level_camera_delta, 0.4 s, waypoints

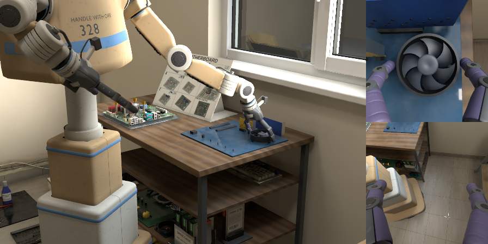R -169 281 1076, 48 65 59, 71 12 -70, 126, tips 0 -74 146, 0 74 147. L 306 622 1795, 37 88 28, 60 0 -80, 106, tips 0 62 146, 0 -61 147. Base. Camera 651, 0 30 95, 100 1 0

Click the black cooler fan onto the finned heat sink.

R500500500 L500500500500500500489t500495500i500507500
